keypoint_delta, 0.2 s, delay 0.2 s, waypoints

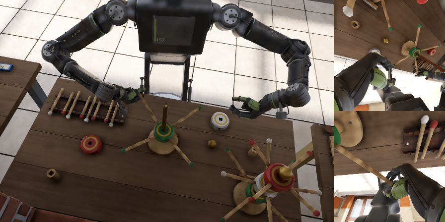R -69 940 675, 78 22 59, -30 95 4, 30, tips 15 25 125, 24 69 126, 6 69 126, -10 40 66, -21 39 59. L 302 796 528, -86 21 46, -9 -96 27, 30, tips 15 -24 124, 23 -70 126, 7 -69 125, -10 -40 66, -21 -39 60. Base. Camera 1073, 4 85 52, 100 -5 0

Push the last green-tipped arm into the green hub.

R503530562494391469531400496t500500500i500500500m500500500r500500500l500500500 L500500500500505498499496501t500500500m500500500r500500499l500500499 B500500500
